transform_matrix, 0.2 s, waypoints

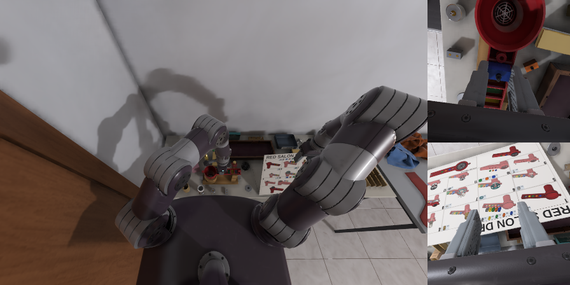R 339 -436 1097, 0 0 -100, 0 100 0, 51. L 369 -48 900, 1 0 -100, 100 0 1, 30. Base. Head 0 56. Camera 13 -3 1732, 56 0 -83, 0 -100 0
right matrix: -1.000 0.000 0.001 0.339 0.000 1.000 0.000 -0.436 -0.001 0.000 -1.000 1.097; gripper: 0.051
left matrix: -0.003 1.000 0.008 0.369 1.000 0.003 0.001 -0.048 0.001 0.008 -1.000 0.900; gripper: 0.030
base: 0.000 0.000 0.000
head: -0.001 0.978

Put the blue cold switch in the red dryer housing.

right matrix: -1.000 0.000 -0.001 0.338 0.000 1.000 0.001 -0.424 0.001 0.001 -1.000 1.094; gripper: 0.061
left matrix: -0.003 1.000 0.008 0.370 1.000 0.003 0.001 -0.048 0.001 0.008 -1.000 0.897; gripper: 0.040
head: -0.005 0.976
